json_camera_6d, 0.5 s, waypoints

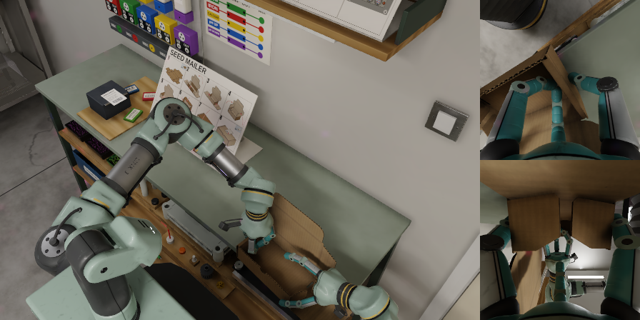R 151 302 1159, -67 -13 73, -74 5 -67, 128, tips 0 -74 147, 71 43 146, -51 29 151. L 43 241 1255, -1 68 73, -68 -54 49, 16, tips 0 23 145, 7 -10 141, -7 -10 140. Base. Camera 1106, 0 -69 -72
{"right": {"position": [0.151, 0.302, 1.159], "rotation": [-0.056, 0.990, 0.131, -0.741, 0.047, -0.670], "gripper": 0.128, "thumb": [0.000, -0.074, 0.147], "index": [0.071, 0.043, 0.146], "middle": [-0.051, 0.029, 0.151]}, "left": {"position": [0.043, 0.241, 1.255], "rotation": [-0.733, 0.494, -0.467, -0.680, -0.543, 0.493], "gripper": 0.016, "thumb": [0.000, 0.023, 0.145], "index": [0.007, -0.010, 0.141], "middle": [-0.007, -0.010, 0.140]}, "base": [0.000, 0.000, 0.000]}

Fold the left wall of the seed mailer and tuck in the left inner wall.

{"right": {"position": [0.150, 0.302, 1.159], "rotation": [-0.058, 0.990, 0.130, -0.740, 0.045, -0.671], "gripper": 0.134, "thumb": [0.000, -0.076, 0.147], "index": [0.072, 0.043, 0.146], "middle": [-0.055, 0.032, 0.151]}, "left": {"position": [0.045, 0.251, 1.262], "rotation": [-0.744, 0.482, -0.463, -0.667, -0.574, 0.476], "gripper": 0.037, "thumb": [0.000, 0.027, 0.147], "index": [0.023, -0.013, 0.147], "middle": [-0.024, -0.013, 0.146]}, "base": [0.000, 0.000, 0.000]}
